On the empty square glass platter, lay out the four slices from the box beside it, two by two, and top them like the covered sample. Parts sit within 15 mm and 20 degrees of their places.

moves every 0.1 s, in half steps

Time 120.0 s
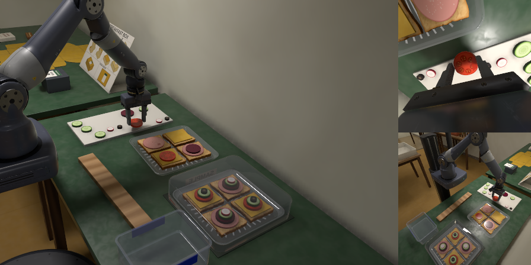C530 R448686580500600500416500445054e417561538

R607496470
R604496470
R607498470
R604498470
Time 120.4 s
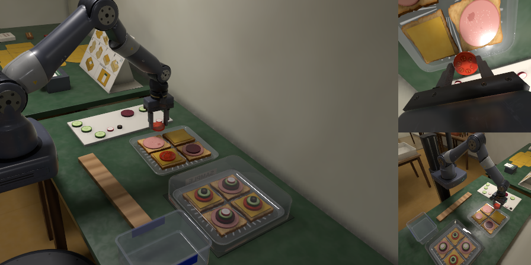C530 R472686574500600500416500445054e429567532

R596500472
R573506479
R550514487
R526522492
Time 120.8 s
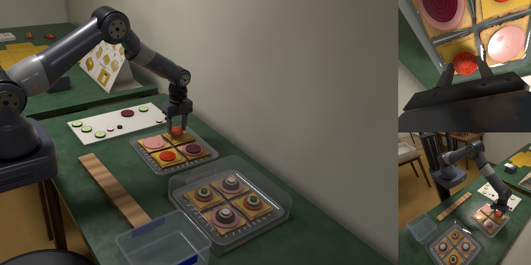C530 R488687569500600500416500445054e437575528

R511522496501500498516
R502514497
hold
hold
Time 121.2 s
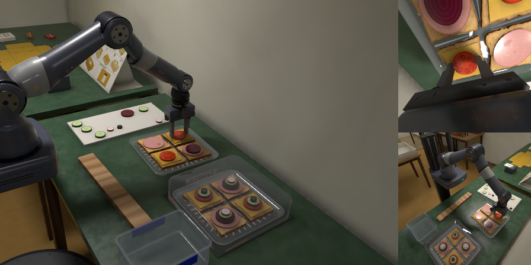C530 R490691568500600500416500445054e439578528

hold
hold
hold
hold
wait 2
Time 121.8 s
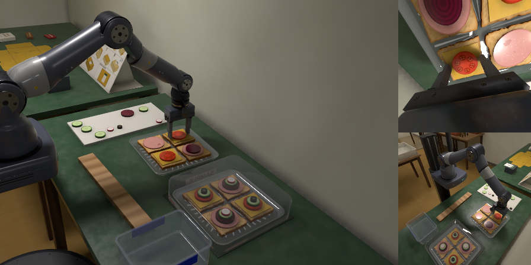C530 R490691569500600500416500445070e439578528

R492482504
R480468513
R453470533
R425482551
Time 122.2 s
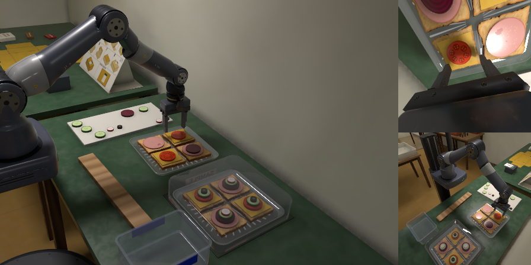C530 R483686574500600500416500445070e435574530

R412490562
R412496562
R412498562
R412500562
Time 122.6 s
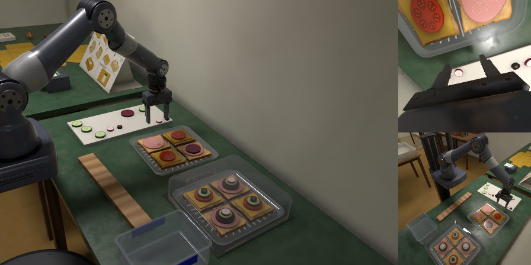C530 R464685588501600500416500445070e425570538

R413500560
R410498560
R409498562
R412498562
